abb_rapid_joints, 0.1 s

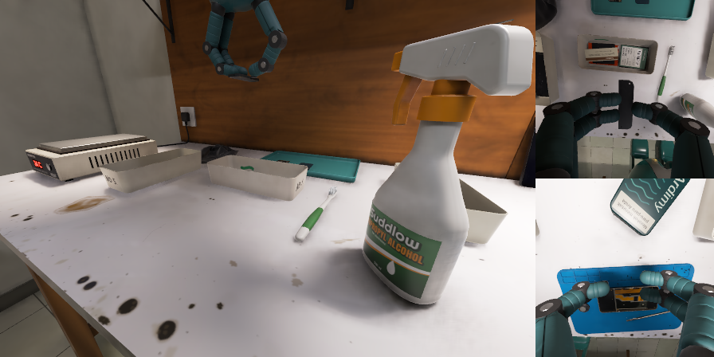R joints 83 67 -41 112 -97 105 -45, 488 -232 838, 1 -2 -100, 25 -97 3, 35, tips 0 -27 129, 12 26 130, -12 26 130. L joints 138 94 -92 123 -72 88 -26, 437 277 963, 9 3 -100, 13 -99 -1, 12, tips 0 17 129, 12 -12 131, -12 -13 131. Torso joints 364. Base. Head 34 21. Camera 169 52 926, 77 53 -35, 56 -83 0
T_ROB_R: MoveAbsJ [82.8,67.1,-41.1,111.7,-96.7,104.5,-44.6], vmax, fine, tool0;
T_ROB_R: g_MoveTo 35.3;
T_ROB_R: Set_thumb [0.0,-26.8,128.9];
T_ROB_R: Set_index [11.5,25.6,130.3];
T_ROB_R: Set_middle [-11.5,25.6,130.3];
T_ROB_L: MoveAbsJ [138.5,94.1,-92.2,122.9,-72.4,88.5,-25.7], vmax, fine, tool0;
T_ROB_L: g_MoveTo 12.0;
T_ROB_L: Set_thumb [0.0,16.6,129.4];
T_ROB_L: Set_index [11.5,-12.1,130.7];
T_ROB_L: Set_middle [-11.5,-12.9,131.0];
Set_torso [364.4];
Set_base [0.0,0.0,0.0];
Set_head [34.3,20.7];

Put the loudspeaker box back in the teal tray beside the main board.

T_ROB_R: MoveAbsJ [82.8,67.2,-41.0,111.6,-96.6,104.5,-44.7], vmax, fine, tool0;
T_ROB_R: g_MoveTo 35.5;
T_ROB_R: Set_thumb [0.0,-26.9,128.8];
T_ROB_R: Set_index [11.5,26.2,130.3];
T_ROB_R: Set_middle [-11.5,26.2,130.2];
T_ROB_L: MoveAbsJ [137.8,89.5,-96.9,118.2,-75.5,84.3,-25.6], vmax, fine, tool0;
T_ROB_L: g_MoveTo 9.9;
T_ROB_L: Set_thumb [0.0,15.3,129.4];
T_ROB_L: Set_index [11.5,-11.6,130.1];
T_ROB_L: Set_middle [-11.5,-11.7,130.1];
Set_base [0.0,-0.1,0.0];
